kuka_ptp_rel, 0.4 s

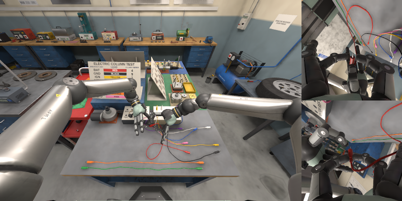R joints 87 48 -108 109 -27 28 -71, 458 -12 171, -17 82 -55, -71 -49 -51, 6, tips 0 -15 129, 23 104 128, 0 9 131, -23 102 129. L joints 90 13 -117 64 -69 71 -60, 462 12 156, -70 -50 -51, 71 -51 -49, 17, tips 0 18 128, 23 -84 142, 0 -16 131, -23 -91 139. Torso joints 858. Base. Head 0 44. Camera 139 -2 688, 72 0 -70, 0 -100 0

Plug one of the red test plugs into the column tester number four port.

R: PTP_REL {A1 2.40, A2 0.66, A3 0.89, A4 -1.70, A5 -4.78, A6 -2.68, A7 8.06}
R: GRIP(0.0)
L: PTP_REL {A1 0.66, A2 16.65, A3 6.15, A4 18.71, A5 -0.61, A6 -17.30, A7 6.72}
L: GRIP(18.0)
L: SET_thumb({thumb_x 0.0, thumb_y -1.1, thumb_z 0.3})
L: SET_index({index_x 0.0, index_y -10.2, index_z -7.8})
L: SET_ring({ring_x 0.0, ring_y -1.1, ring_z -0.7})
